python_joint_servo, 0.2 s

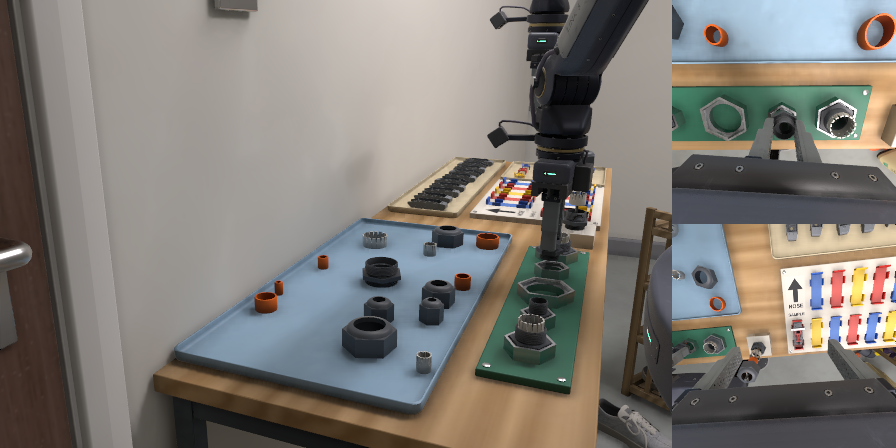R joints 4 3 -16 95 -19 75 -16, 372 -404 1056, 1 0 -100, 0 -100 0, 110. L joints -55 47 -4 104 -13 45 57, 308 -109 887, 1 0 -100, -9 -100 0, 26. Torso joints 490. Base. Camera 240 806 1164, 39 -88 -28, -91 -41 -1
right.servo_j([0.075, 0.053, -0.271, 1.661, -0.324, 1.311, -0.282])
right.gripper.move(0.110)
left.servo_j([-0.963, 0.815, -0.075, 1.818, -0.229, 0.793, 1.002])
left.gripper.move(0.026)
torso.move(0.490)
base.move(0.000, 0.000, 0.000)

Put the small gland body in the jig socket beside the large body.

left.servo_j([-0.965, 0.816, -0.076, 1.828, -0.231, 0.781, 1.005])
left.gripper.move(0.016)
